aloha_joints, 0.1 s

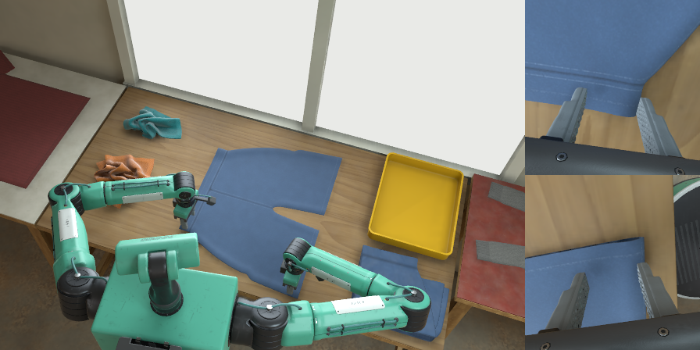R joints 72 73 -96 136 -110 79 -14, 364 -304 31, -1 0 -100, -98 17 1, 50. L joints 72 31 -85 103 74 -89 -29, 544 96 37, -1 0 -100, -98 18 1, 51. Torso joints 608. Base. Camera -481 -283 1780, 59 7 -81, 16 -99 3
[1.253, 0.545, -1.485, 1.799, 1.291, -1.556, -0.508, 0.47, 1.258, 1.268, -1.677, 2.382, -1.928, 1.371, -0.242, 0.45, 0.608, 0.000, 0.000, 0.000]

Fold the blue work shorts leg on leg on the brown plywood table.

[1.239, 0.543, -1.492, 1.792, 1.276, -1.543, -0.511, 0.47, 1.245, 1.264, -1.682, 2.377, -1.944, 1.362, -0.239, 0.45, 0.608, 0.000, 0.000, 0.000]
